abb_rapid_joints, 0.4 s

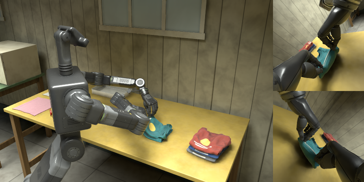R joints 60 -5 -91 91 11 -112 106, 426 88 91, 22 -9 -97, 91 -35 24, 0, tips 12 45 123, 21 45 124, 2 51 127, -13 47 121, -27 49 109. L joints 58 44 -66 78 113 -57 -67, 506 152 92, 3 -24 -97, -15 96 -24, 0, tips 16 -38 125, 22 -51 126, 4 -47 124, -12 -47 122, -28 -49 109. Torso joints 337. Base. Camera -106 -1220 905, 33 86 -39, 93 -36 -2
T_ROB_R: MoveAbsJ [60.4,-4.8,-90.8,91.4,11.3,-112.5,105.6], vmax, fine, tool0;
T_ROB_R: g_MoveTo 0.0;
T_ROB_R: Set_thumb [12.4,45.3,122.8];
T_ROB_R: Set_index [20.9,44.9,123.8];
T_ROB_R: Set_middle [2.5,51.4,127.1];
T_ROB_R: Set_ring [-12.7,47.3,121.3];
T_ROB_R: Set_little [-27.2,48.8,109.2];
T_ROB_L: MoveAbsJ [58.2,43.5,-66.3,78.0,113.1,-57.4,-66.6], vmax, fine, tool0;
T_ROB_L: g_MoveTo 0.0;
T_ROB_L: Set_thumb [15.8,-38.5,125.0];
T_ROB_L: Set_index [22.1,-51.0,125.9];
T_ROB_L: Set_middle [3.7,-47.0,123.7];
T_ROB_L: Set_ring [-12.5,-47.0,121.6];
T_ROB_L: Set_little [-27.9,-49.3,109.1];
Set_torso [337.2];
Set_base [0.0,0.0,0.0];

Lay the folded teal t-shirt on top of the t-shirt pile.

T_ROB_R: MoveAbsJ [56.6,-7.6,-93.7,86.2,8.4,-109.9,108.5], vmax, fine, tool0;
T_ROB_R: Set_thumb [20.9,81.4,99.7];
T_ROB_R: Set_index [18.1,24.2,112.3];
T_ROB_R: Set_middle [5.5,34.9,118.1];
T_ROB_R: Set_ring [-12.6,48.0,121.6];
T_ROB_R: Set_little [-27.1,49.6,109.2];
T_ROB_L: MoveAbsJ [53.8,44.1,-65.7,76.0,114.3,-56.6,-72.7], vmax, fine, tool0;
T_ROB_L: Set_thumb [21.6,-82.9,99.0];
T_ROB_L: Set_index [17.5,-24.6,111.7];
T_ROB_L: Set_middle [4.8,-38.7,118.7];
T_ROB_L: Set_ring [-12.3,-47.6,121.6];
T_ROB_L: Set_little [-27.8,-50.1,109.1];
Set_base [0.0,-0.1,0.0];
